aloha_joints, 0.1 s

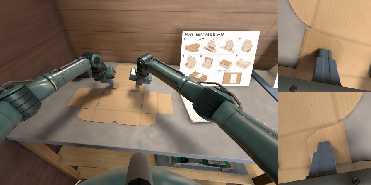R joints 69 -1 -65 44 52 -68 49, 660 8 23, 37 18 -91, -9 -97 -23, 0. L joints 71 22 -71 51 74 -64 24, 675 161 23, 33 -24 -91, -6 -97 23, 0. Torso joints 403. Base. Head 0 43. Camera 111 0 476, 73 0 -68, 0 -100 0
[1.247, 0.385, -1.243, 0.890, 1.290, -1.124, 0.422, 0.00, 1.210, -0.013, -1.137, 0.766, 0.904, -1.185, 0.847, 0.00, 0.403, 0.000, 0.000, 0.000, 0.000, 0.752]

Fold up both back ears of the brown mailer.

[1.244, 0.379, -1.242, 0.881, 1.296, -1.123, 0.414, 0.00, 1.208, -0.021, -1.137, 0.755, 0.906, -1.178, 0.844, 0.00, 0.402, 0.000, 0.000, 0.000, 0.001, 0.751]
